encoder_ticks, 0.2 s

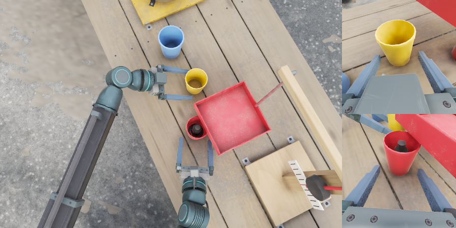R joints -2 54 79 23 -32 154, 786 -102 36, 85 23 -48, 26 -97 0, 80. L joints 0 188 234 58 -68 -78, 962 -12 35, 38 -79 -49, -90 -43 -1, 80. Torso joints 323. Camera 654 -69 939, 21 8 -97, 34 -94 0
2031,54,79,2308,1689,3797,80,2052,188,234,2713,1272,1165,80,323

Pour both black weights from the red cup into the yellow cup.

2024,65,90,2299,1694,3808,80,2039,191,237,2712,1283,1172,80,323
